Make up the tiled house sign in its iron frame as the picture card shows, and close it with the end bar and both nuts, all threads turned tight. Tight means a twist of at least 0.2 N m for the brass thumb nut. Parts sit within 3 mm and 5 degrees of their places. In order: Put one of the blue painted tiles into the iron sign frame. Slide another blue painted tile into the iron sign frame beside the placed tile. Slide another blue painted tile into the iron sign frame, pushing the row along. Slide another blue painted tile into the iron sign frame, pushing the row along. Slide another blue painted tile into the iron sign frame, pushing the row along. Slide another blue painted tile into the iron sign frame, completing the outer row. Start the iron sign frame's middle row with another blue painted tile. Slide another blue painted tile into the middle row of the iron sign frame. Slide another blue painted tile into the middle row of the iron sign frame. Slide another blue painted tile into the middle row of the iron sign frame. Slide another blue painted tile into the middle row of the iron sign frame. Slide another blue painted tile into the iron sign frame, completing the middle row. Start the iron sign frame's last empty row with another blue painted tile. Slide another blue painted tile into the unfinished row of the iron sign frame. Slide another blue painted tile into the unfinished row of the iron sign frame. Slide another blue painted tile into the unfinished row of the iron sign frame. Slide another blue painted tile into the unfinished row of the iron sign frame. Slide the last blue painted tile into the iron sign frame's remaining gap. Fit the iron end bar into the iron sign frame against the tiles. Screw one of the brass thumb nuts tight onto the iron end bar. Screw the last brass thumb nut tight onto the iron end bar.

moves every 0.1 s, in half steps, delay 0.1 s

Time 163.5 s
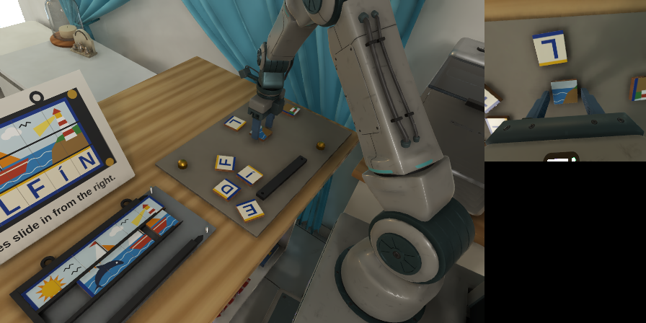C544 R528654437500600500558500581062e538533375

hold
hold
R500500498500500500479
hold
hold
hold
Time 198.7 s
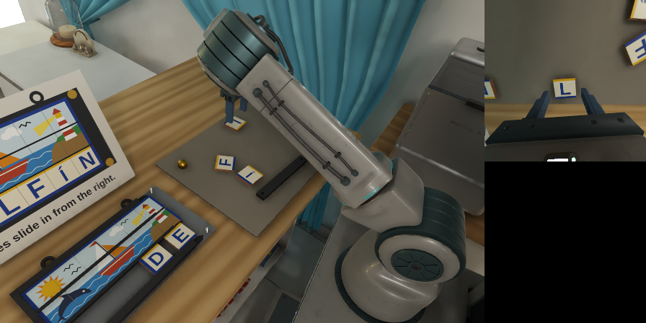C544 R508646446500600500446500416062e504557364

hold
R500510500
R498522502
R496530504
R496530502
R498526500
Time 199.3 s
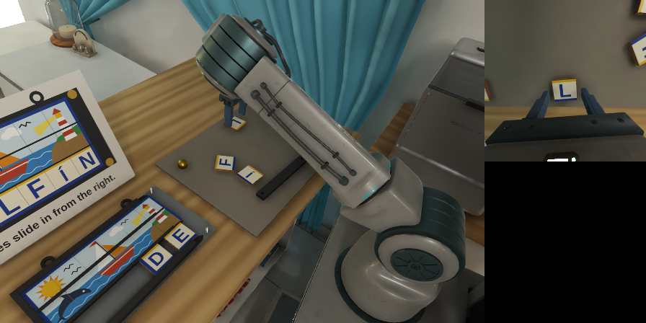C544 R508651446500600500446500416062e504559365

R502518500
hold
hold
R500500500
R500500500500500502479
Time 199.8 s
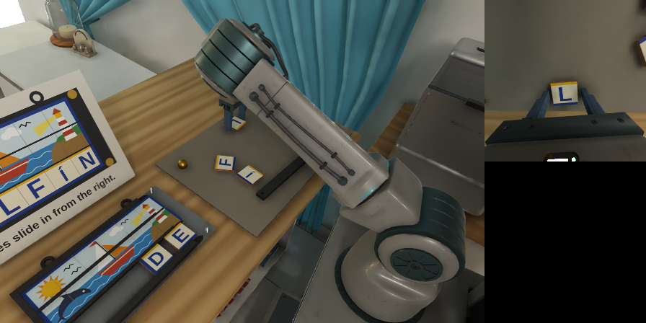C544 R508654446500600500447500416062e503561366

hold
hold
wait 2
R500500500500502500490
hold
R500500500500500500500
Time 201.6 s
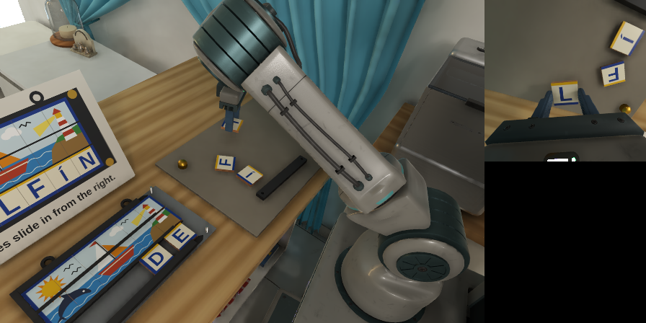C544 R505643430500600501480501402049e504548352

R490500434498410498500
R490500434500408498500
R490500434500408500500e529458467
R492500436498408500500
R490500436498406498500
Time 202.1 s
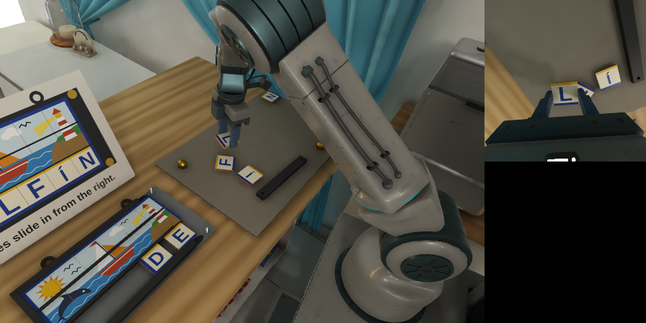C544 R503644411500600500564500423049e513533341

R490498436500406498500
R490500436500408500500
R490500436500408500500
R490502436500408500500
R490502436498408500500
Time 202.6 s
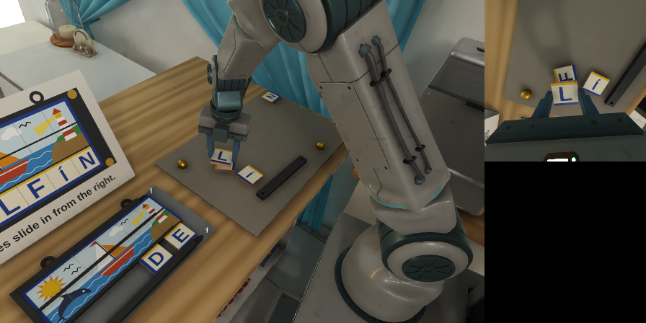C544 R500644396500600500599500489049e521525337

R490506436498408498500
R490508436500410498500
R490510436500420500500
R490512436500432500500e515490484
R490514438498446500500e507494482
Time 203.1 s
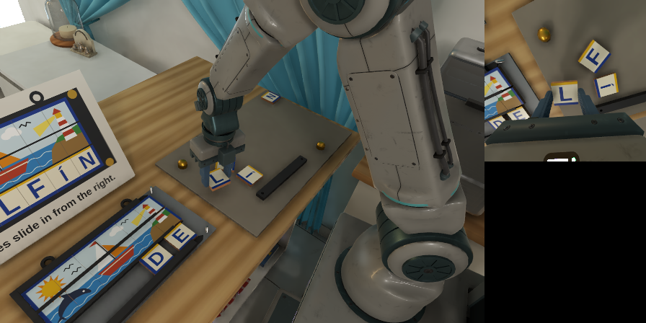C544 R498646379500600500578500562049e530519334

R490516438498460500500
R492512446500476500500
R495510462500488500500
R497506476
hold
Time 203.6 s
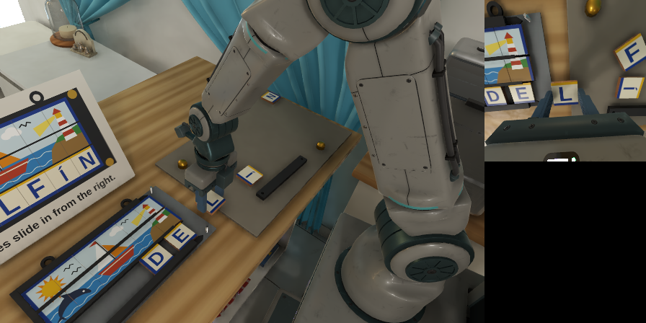C544 R496649366500600500559500581049e530518329

R500500498
hold
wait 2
R494508494
R488516486
R483524477
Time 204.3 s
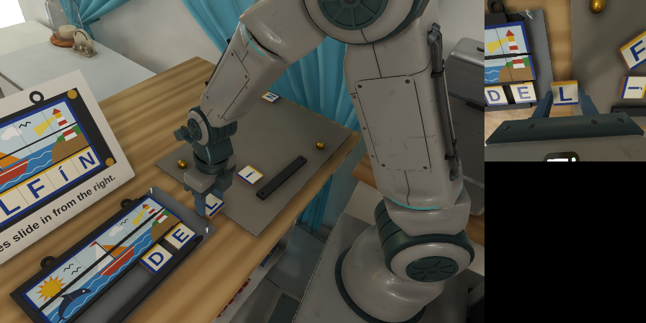C544 R495650364500600500559500581049e530518329

R481526471
R479520469
R475510467
R473502463500498502500
R471502457500500500510
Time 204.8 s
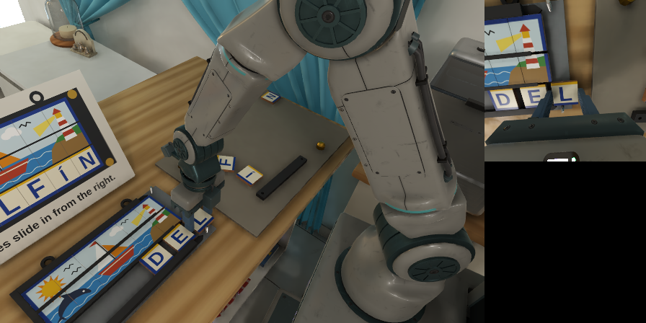C544 R490655357500600500559500581049e525521327

R467502453500500500508
R465502455
R473500465
R483500477
R492498490
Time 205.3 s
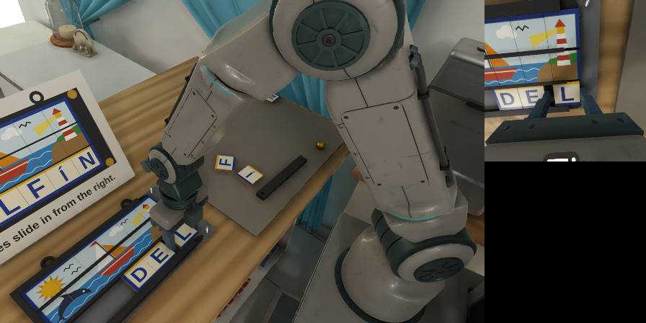C544 R482655346500600500559500581057e522523320

hold
R500500500
hold
R500498500
R500482500
R502466504
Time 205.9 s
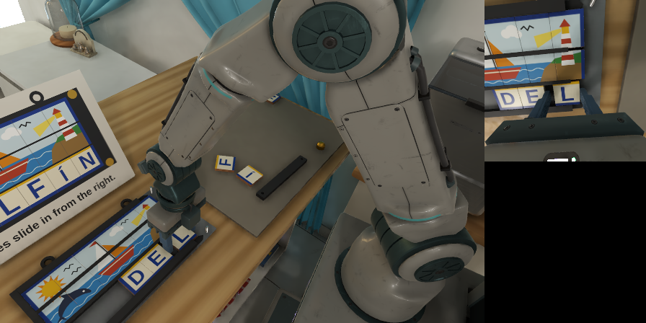C544 R481654346500600500559500581057e522523319

R511452524500496500500
R520448555500490500505
R533462591500480500500
R542480615500470500500e514494554
R548494628500464498500
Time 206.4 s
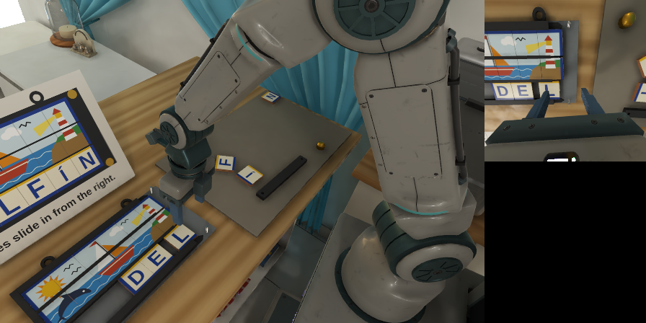C544 R487644359500600500550500587062e531518323

R548500630502462498500
R548506630502460500500
R546510624500460500500
R541510607500466500500
R531512585502472500500
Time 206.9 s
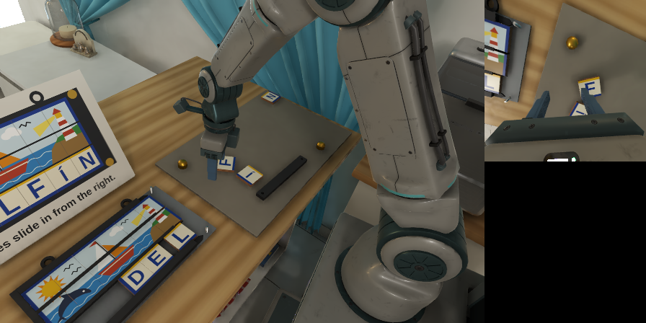C544 R498645392500600499517501598062e532520342

R520508557502482500500
R513506534
R507502516500498500500
hold
hold
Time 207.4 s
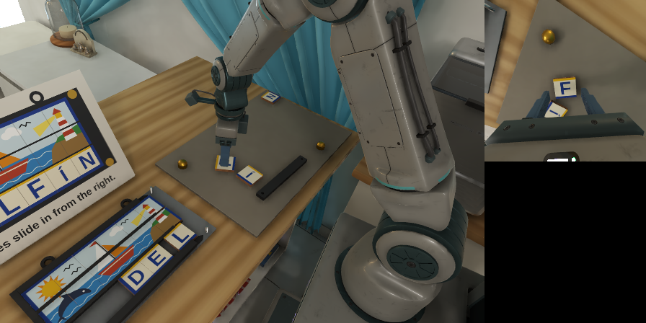C544 R503646403500600500506500600062e532523352

hold
hold
R500510500
R502522500
R502530498
R502528498
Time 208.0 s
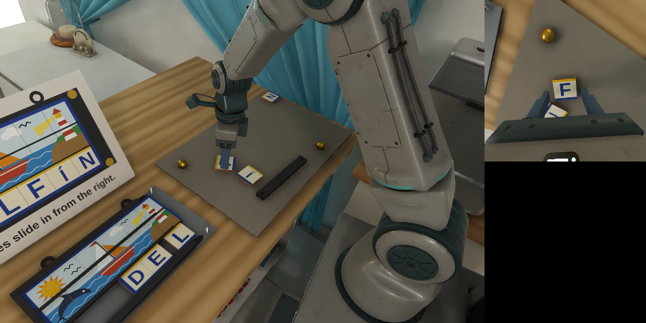C544 R503650403500600500507500600062e531524354

R500524498
R500518500
hold
hold
hold
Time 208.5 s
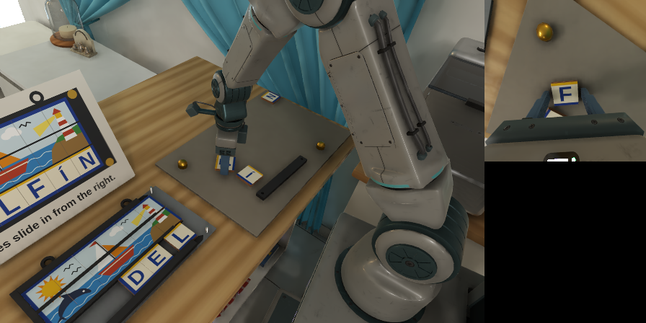C544 R503654403500600500507500600062e529526355

R500500500500498500479
hold
hold
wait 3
R500486500
R500472496500502500500
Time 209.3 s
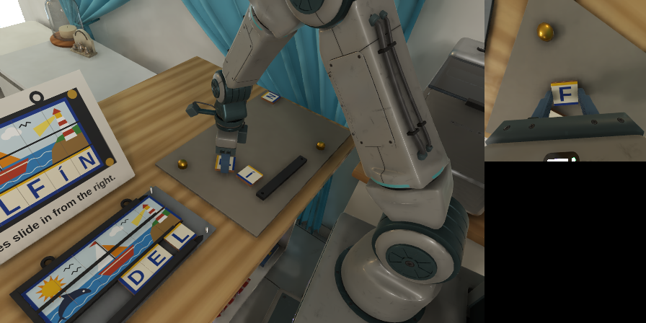C544 R503654403500600500506500600049e529526355

R497456482500506500500
R491452460500512500500
R484462425500524500500e510470430
R479480397500540500500e504476422
R476500385500548500500
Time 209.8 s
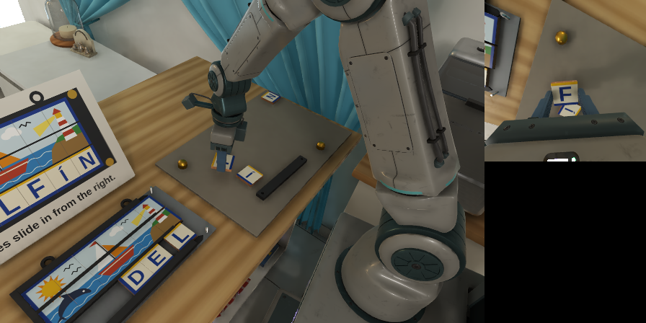C544 R500644389500600500524500597049e533519341

R478512389500550500500
R483520407498546500500
R486522430498542500500
R489520454498526500500
R493512472500512500500
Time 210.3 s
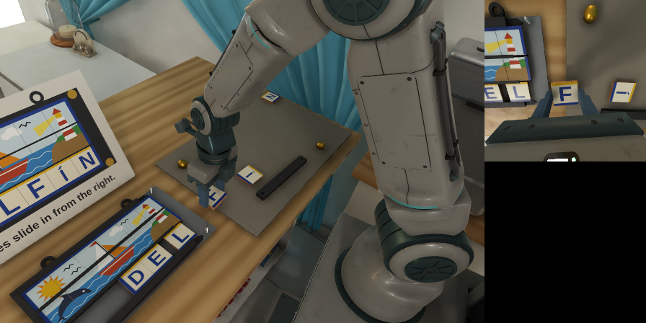C544 R496648368500600500557500582049e531518330

R498506486
hold
R500500500
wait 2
R494508494
R488518486
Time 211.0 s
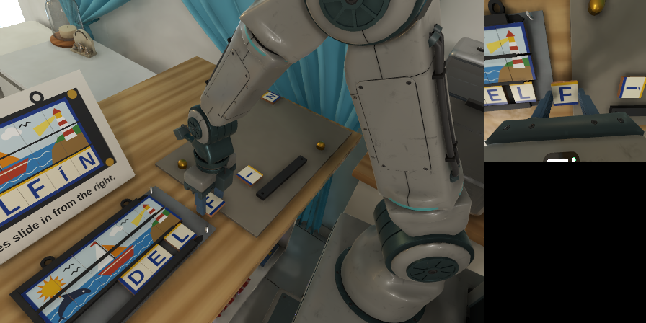C544 R496649365500600500559500581049e530518328

R483526477
R481526473
R479518471
R477510467
R475504463
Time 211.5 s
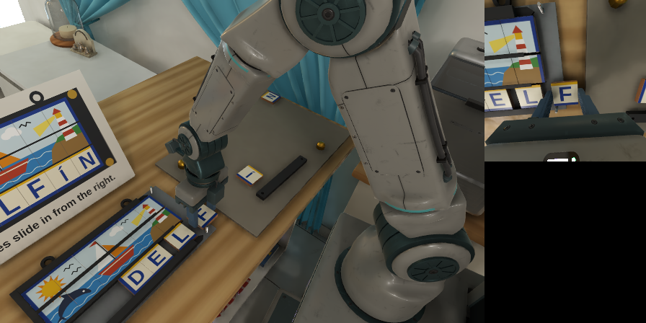C544 R491655359500600500559500581049e524521326

R471502457500500500510
R465502453500500500508
R465502453
R473500465
R483500477
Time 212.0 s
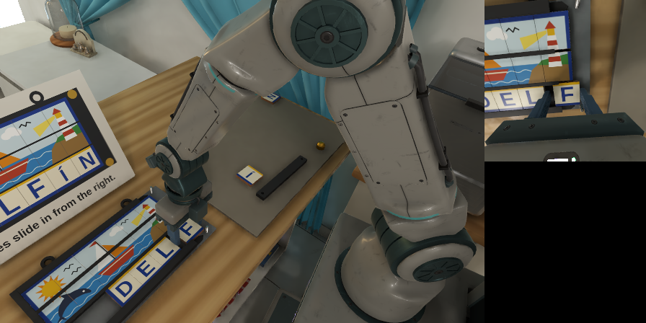C544 R484655349501600500559499581057e522523320

R492500490
R498500496
hold
hold
hold
R500482500
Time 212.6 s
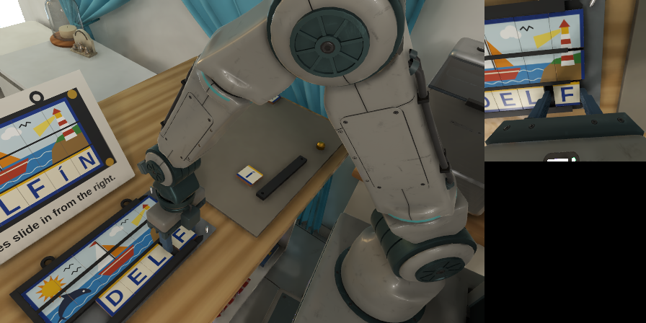C544 R481655346500600500559499581057e522523318

R504464504
R517450521500508502500
R533450541500520500505
R546462562500544500500e534480509
R556480574500568500500e518490511
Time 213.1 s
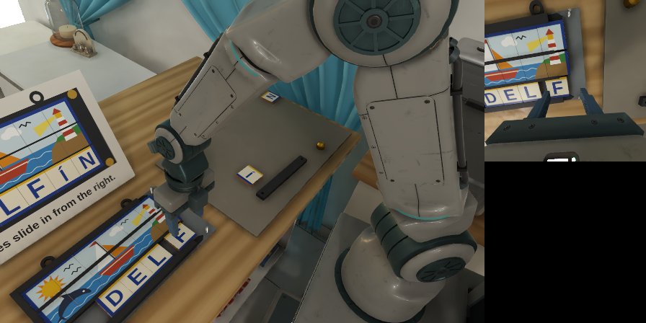C544 R486645351500600500567500575062e529518319

R562494578500584500500
R563498580500594500500
R563500580500596500500
R561502580500598500500
R561506580500596500500
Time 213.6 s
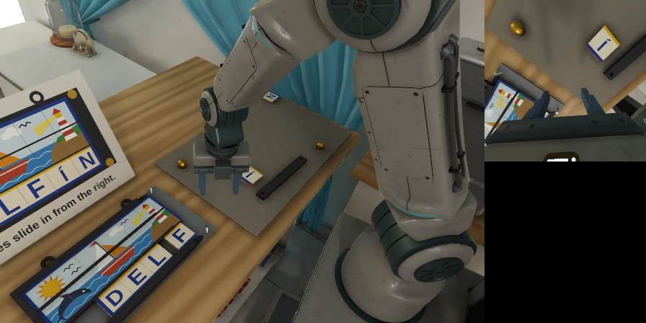C544 R503644374500600500600500495062e531518324

R561508580500594500500
R560510574500580500500e467522531
R552510568500562500500e469522531
R538508549502538498500e481516529
R525506531502518498500e493508522
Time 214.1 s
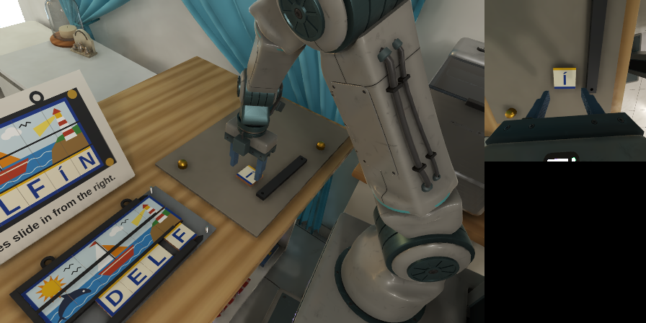C544 R516646391500600500578500437062e525522331

R512502514500504500500e498504510
hold
hold
hold
hold
R500512500
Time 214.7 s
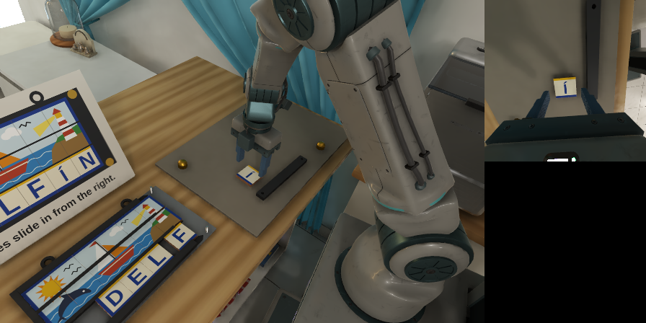C544 R519646394500600500575500434062e524523334

R500522498
R500530500
R500530500
R500524500
R500516498
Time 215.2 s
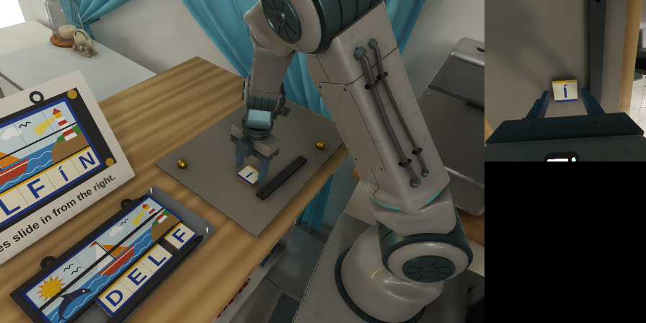C544 R518652394500600500576500434062e521526337

R500508500
hold
hold
R500500500500500500479
hold
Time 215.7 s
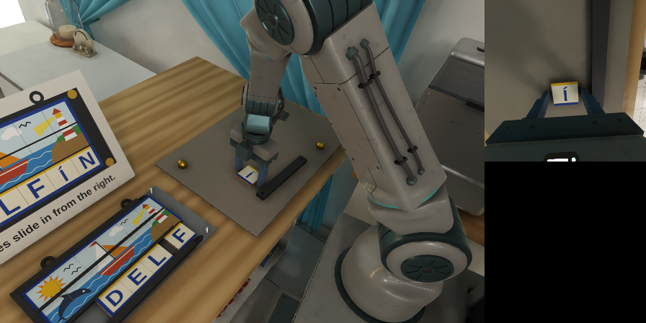C544 R518654394500600500576500434062e520527339

hold
hold
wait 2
R500482500
R500466498502498500500
R490456488502492500500
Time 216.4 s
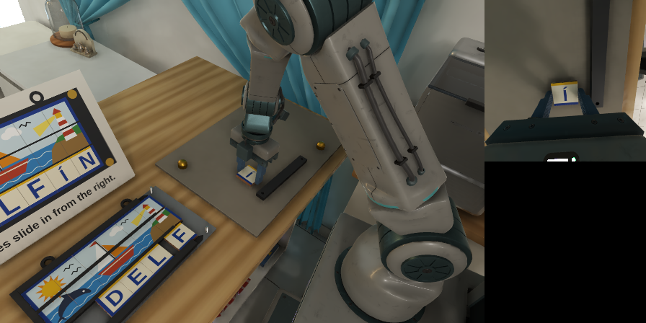C544 R518653394500600500575500434049e521526338

R481458475500482500500
R471468467500458500500
R467482459500434500500
R465492457500416498500
R463496455498406498500
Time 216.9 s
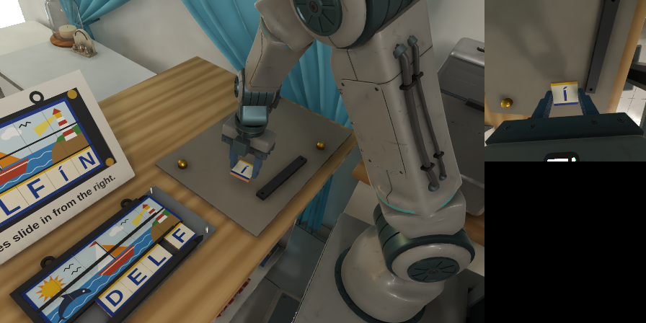C544 R512644386500600501594500466049e529519329

R463500455498402500500
R463504455500402500500e514492496
R463508455500404500500e506496496
R463512455500406500500e500498500
R465516459500418500500e496502502
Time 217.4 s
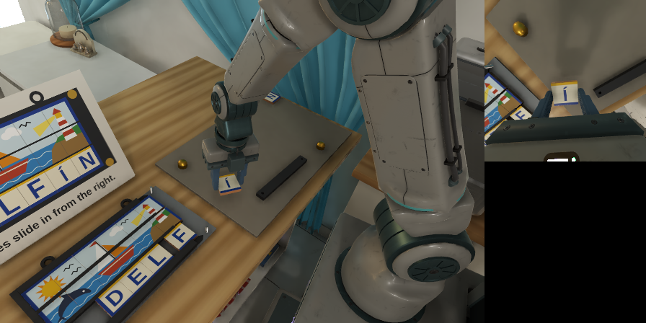C544 R504644375500600500590500544049e533517329

R467520459500436500500
R471518467500462500500
R481514475498484500500
R490508488
R496502496
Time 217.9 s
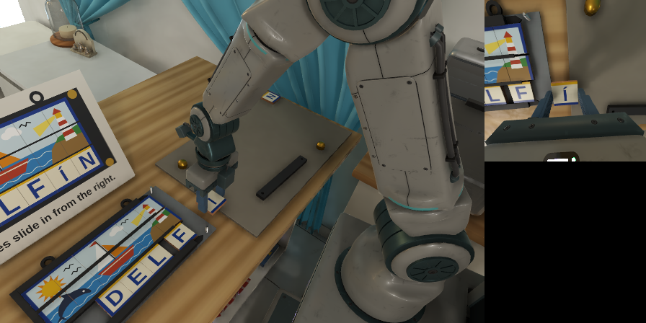C544 R496649365500600500559500581049e530518328

R500498500500500502500
hold
R500500500
hold
R500500500
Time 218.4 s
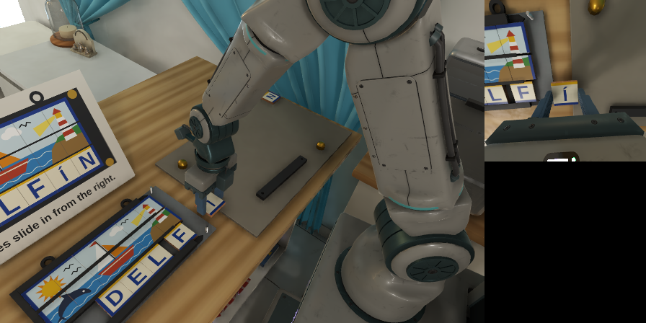C544 R496649365499600500559501581049e530518329

hold
R500500500
R494508494
R488516486
R483524477
R481526473
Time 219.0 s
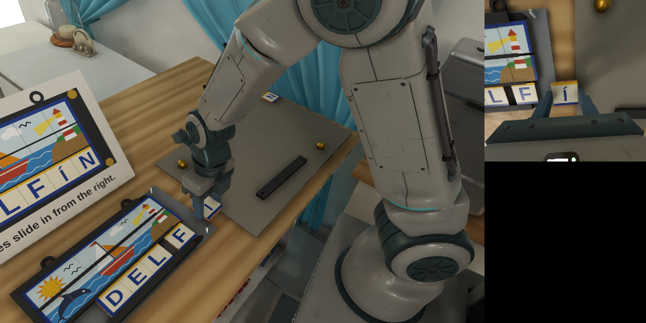C544 R494651363500600500559500581049e528519328

R479520471
R477510467
R473504461
R469504457500500500510
R465504453500500500508
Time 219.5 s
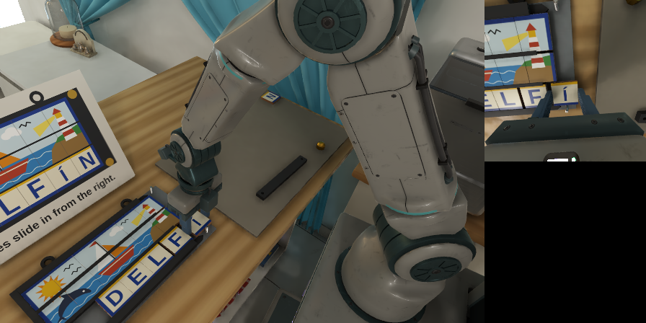C544 R487655354500600500559500581054e523522323

R465504453
R473500463
R483500475
hold
hold
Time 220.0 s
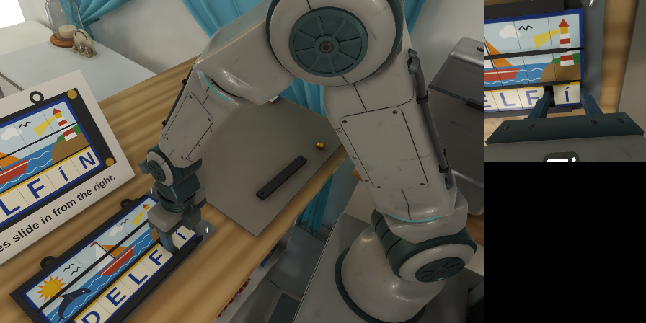C544 R481655346500600500559500581057e522523318

R500500500
hold
R500496500
R500482500
R502466504
R511452524500498500500
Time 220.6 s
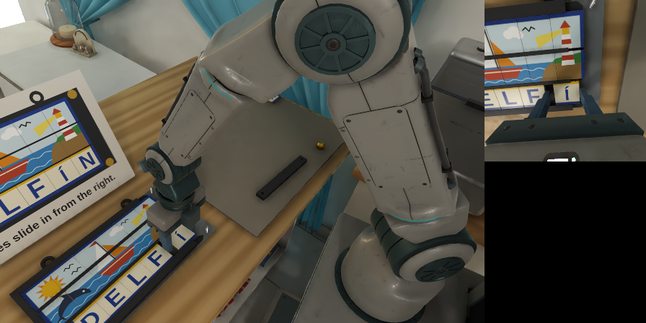C544 R481653346500600500559500581057e523522318

R520446553500494498505
R535460589500486498500e525484535
R546480614498478496500e510496552
R554494626496470494500e498506566
R554498630496462492500
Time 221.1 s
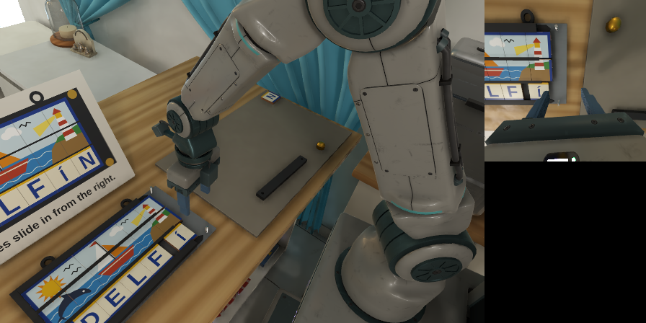C544 R489643365502600499548500588062e530518325

R554500628498456490500
R554500628498452490500
R556500630498448490500
R556500630500448490500
R554500630502448488500
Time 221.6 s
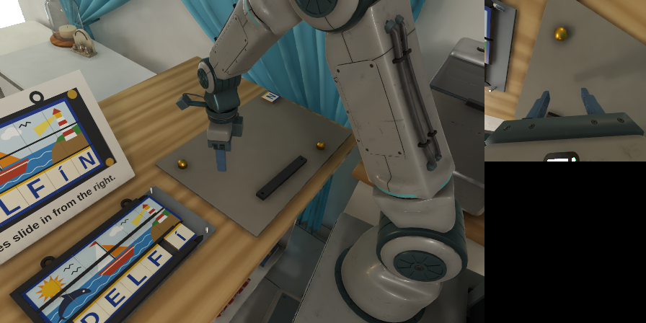C544 R504643399510599499508500600062e528522344

R552500630502450488500
R554500632502450490500e502532568
R554500632502448490500
R554498632504448490500
R552498632506450490500
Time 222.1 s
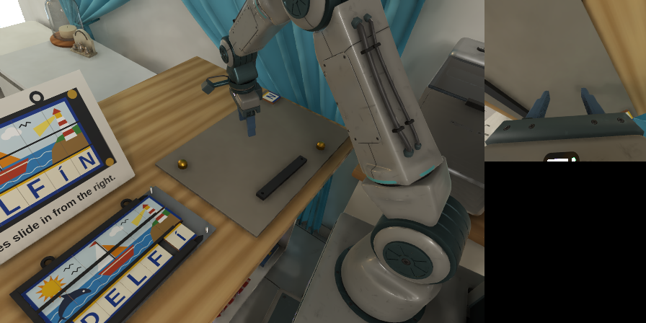C544 R517643433519598507462501593062e529530363

R552500632508450492500
R550502632508450492500
R548504630506456494500
R546506624506462494500e530548567
R541508607506472496500e526548557
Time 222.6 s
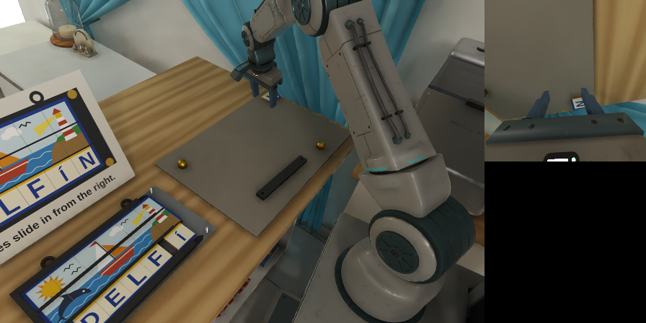C544 R531644468520596519428501569062e537540382

R531510585506480498500e523542547
R520506559504488500500
R511504536
R503502516
hold
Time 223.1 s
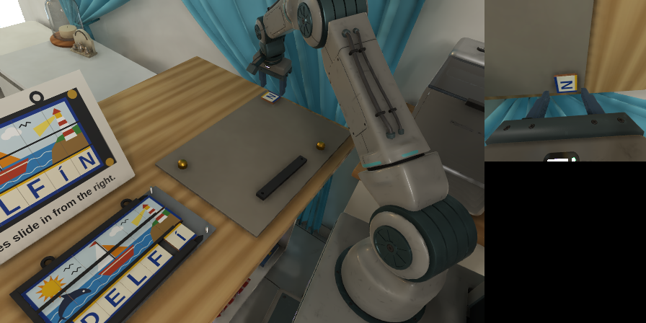C544 R538646485518595525419500559062e543550394

hold
hold
hold
hold
R498510500
R498520502
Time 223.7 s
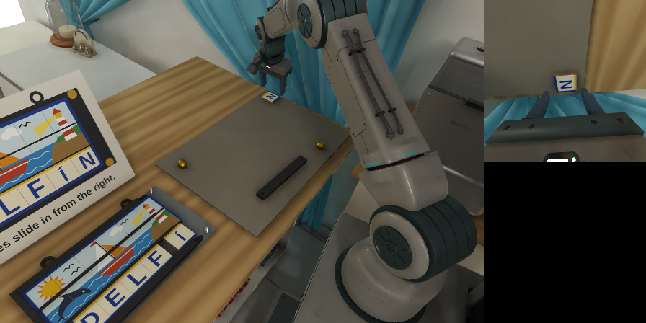C544 R538646485518595525419500559062e543550394

R498530502
R500530502
R500524500
R500516500
hold
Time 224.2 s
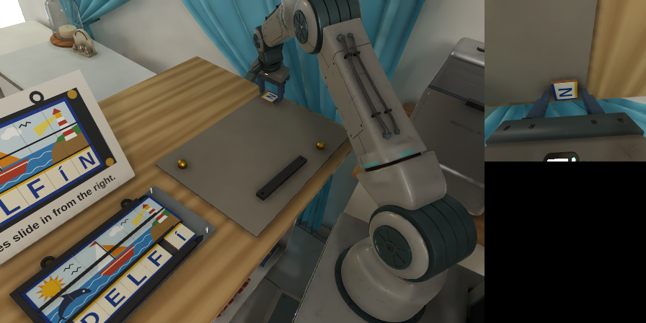C544 R537652485518595525419500559062e542554395

hold
R500500500
R500500500500500500479
hold
hold
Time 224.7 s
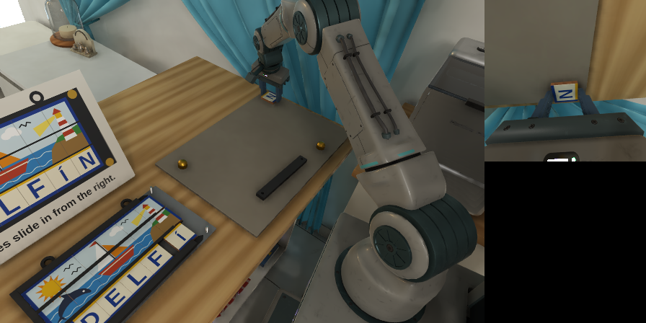C544 R537653485518595525419500559049e542554396

hold
hold
R500500500500500500490
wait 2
R500482500
R498464496
R487450482
R475454463
R467480453
